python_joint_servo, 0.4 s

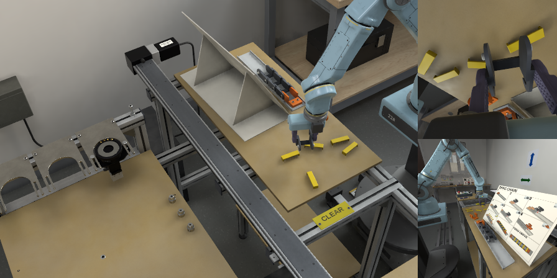R joints 11 33 2 118 -10 32 -79, 499 -71 83, 2 0 -100, 90 -44 1, 50. Torso joints 521. Base. Camera 1260 767 1272, -30 -62 -73, -86 50 -7
arm.servo_j([0.195, 0.574, 0.043, 2.066, -0.182, 0.563, -1.380])
arm.gripper.move(0.050)
torso.move(0.521)
base.move(0.000, 0.000, 0.000)

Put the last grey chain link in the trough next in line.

arm.servo_j([0.306, 0.507, -0.143, 2.233, 0.094, 0.444, -1.002])
arm.gripper.move(0.041)
